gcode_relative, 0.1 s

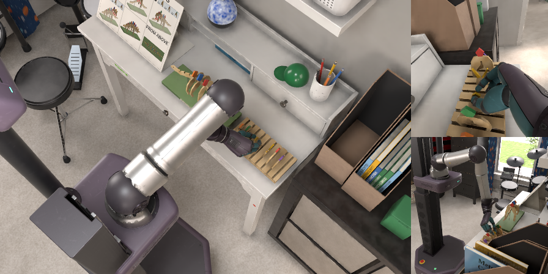R 549 -89 65, 71 -17 -68, -22 -97 1, 4, tips 15 33 125, 16 61 126, 6 44 74, -10 41 66, -21 39 60. Base. Camera -90 -402 1509, 33 29 -90, 64 -77 -1

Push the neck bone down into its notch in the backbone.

G91 G1 X0.0 Y0.0 Z0.0 A0.0 B0.0 C0.0 S3.0
M100 (thumb) -0.5 3.8 0.0
M100 (index) 0.0 -3.0 0.0
